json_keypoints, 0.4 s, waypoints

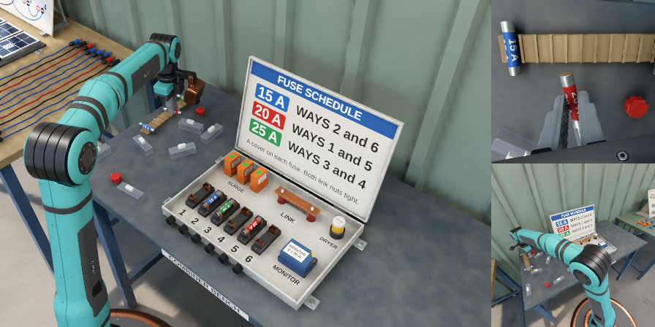R 757 71 60, 0 0 -100, 100 -4 0, 12. Camera -330 -598 1032, 67 26 -70, 35 -94 -1
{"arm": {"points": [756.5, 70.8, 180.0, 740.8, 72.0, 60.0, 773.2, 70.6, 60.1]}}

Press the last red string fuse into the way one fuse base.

{"arm": {"points": [637.1, -24.0, 181.1, 627.7, -29.0, 61.1, 645.5, -19.0, 61.1]}}
